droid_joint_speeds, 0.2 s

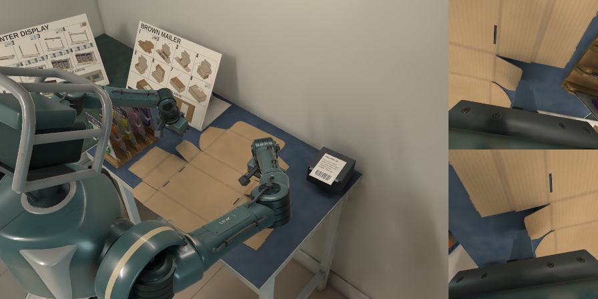R joints 81 16 -108 56 88 -62 44, 601 -124 51, 14 0 -99, 1 100 0, 0. L joints 80 32 -107 62 88 -60 33, 597 260 51, 14 1 -99, -2 100 1, 0. Torso joints 448. Base. Camera -162 -605 1158, 53 45 -72, 62 -79 -4

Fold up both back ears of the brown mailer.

[0.06, -0.11, 0.10, -0.02, 0.04, -0.11, 0.04, 1.00, 0.08, -0.07, 0.07, 0.10, 0.01, -0.12, 0.13, 1.00, -0.001, 0.000, 0.000, 0.00]
